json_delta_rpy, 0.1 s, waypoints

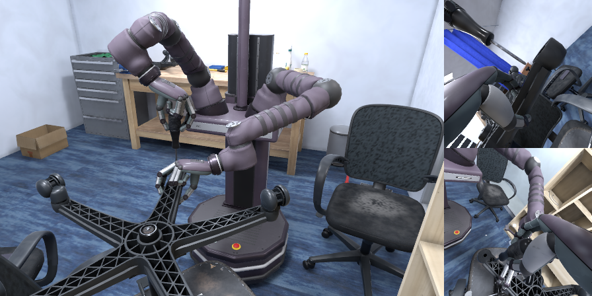R 645 -11 1074, 0 0 -100, -40 92 0, 28, tips 16 19 140, 24 61 141, 7 63 141, -9 37 57, -23 36 52. L 723 1 884, 46 -45 -77, -19 80 -57, 44, tips 15 -9 140, 24 -66 142, 6 -70 141, -9 -36 58, -23 -36 52. Camera 1364 405 1370, -86 -32 -41, -34 94 0

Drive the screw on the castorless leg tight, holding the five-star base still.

{"right": {"position": {"x": 0.5, "y": -0.5, "z": -2.3}, "rotation": {"roll": 0.0, "pitch": 0.3, "yaw": 0.7}, "grip": 0.10, "thumb": {"thumb_x": 0.7, "thumb_y": 25.1, "thumb_z": -6.9}, "index": {"index_x": -3.3, "index_y": -13.5, "index_z": -4.8}, "middle": {"middle_x": -1.0, "middle_y": -11.7, "middle_z": -5.6}, "ring": {"ring_x": 0.0, "ring_y": 0.0, "ring_z": 0.1}, "little": {"little_x": 0.0, "little_y": 0.0, "little_z": -0.1}}, "left": {"position": {"x": 0.3, "y": -0.1, "z": 0.7}, "rotation": {"roll": 0.0, "pitch": 0.0, "yaw": -0.3}, "grip": 0.26, "thumb": {"thumb_x": -1.7, "thumb_y": -31.1, "thumb_z": -7.0}, "index": {"index_x": -2.1, "index_y": 15.8, "index_z": -4.9}, "middle": {"middle_x": -1.4, "middle_y": 16.1, "middle_z": -5.3}, "ring": {"ring_x": 0.0, "ring_y": -0.1, "ring_z": 0.0}, "little": {"little_x": 0.0, "little_y": -0.1, "little_z": 0.0}}}
